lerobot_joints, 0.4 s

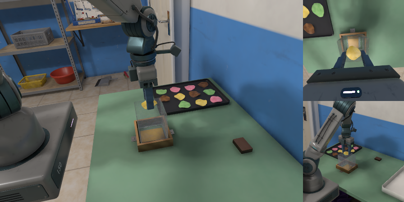R joints 51 31 70 126 -40 50 44, 443 41 144, 1 0 -100, 0 -100 0, 48. Torso joints 502. Base. Camera 389 -451 451, 11 84 -53, 98 -18 -9
{"j1.pos": 50.8, "j2.pos": 31.4, "j3.pos": 69.7, "j4.pos": 125.7, "j5.pos": -40.2, "j6.pos": 49.8, "j7.pos": 44.5, "grip.pos": 43, "t1.pos": 502.0, "forward.pos": 0.0, "left.pos": 0.0, "turn_left.pos": 0.0}

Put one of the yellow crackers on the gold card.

{"j1.pos": 41.0, "j2.pos": 37.9, "j3.pos": 57.3, "j4.pos": 128.6, "j5.pos": -52.1, "j6.pos": 41.3, "j7.pos": 54.0, "grip.pos": 43, "t1.pos": 502.7, "forward.pos": 0.0, "left.pos": 0.0, "turn_left.pos": 0.0}
